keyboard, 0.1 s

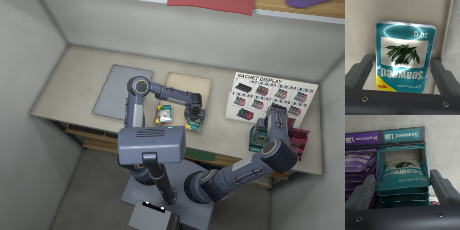R 428 1180 471, 3 100 -5, -98 4 21, 79. L 66 1281 610, 0 100 0, 95 0 -30, 86. Base. Camera 1305, -5 89 45, 100 5 0

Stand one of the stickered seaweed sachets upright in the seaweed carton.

R> d1 f3 j1 x2 L> f1
